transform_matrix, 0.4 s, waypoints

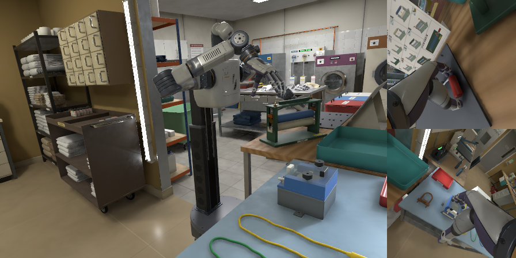R 518 -340 325, 0 0 -100, 100 0 0, 96, tips 15 -12 123, 21 106 124, 4 106 125, -13 107 122, -28 104 102. L 413 455 26, 1 34 -94, -100 4 1, 76, tips 15 -2 124, 23 -92 126, 6 -92 125, -10 -40 66, -22 -39 60. Base. Camera 912 -1178 444, -66 70 -26, 74 67 -8
right matrix: 0.001 1.000 0.000 0.518 1.000 -0.001 0.000 -0.340 0.000 0.000 -1.000 0.325; gripper: 0.096; thumb: 0.015 -0.012 0.123; index: 0.021 0.106 0.124; middle: 0.004 0.106 0.125; ring: -0.013 0.107 0.122; little: -0.028 0.104 0.102
left matrix: -0.037 -0.999 0.006 0.413 -0.939 0.037 0.343 0.455 -0.343 0.007 -0.939 0.026; gripper: 0.076; thumb: 0.015 -0.002 0.124; index: 0.023 -0.092 0.126; middle: 0.006 -0.092 0.125; ring: -0.010 -0.040 0.066; little: -0.022 -0.039 0.060
base: 0.000 0.000 0.000

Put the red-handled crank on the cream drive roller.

left matrix: -0.038 -0.999 0.005 0.412 -0.939 0.037 0.343 0.455 -0.343 0.008 -0.939 0.025; gripper: 0.064; thumb: 0.015 -0.009 0.124; index: 0.023 -0.087 0.125; middle: 0.006 -0.086 0.125; little: -0.021 -0.039 0.060
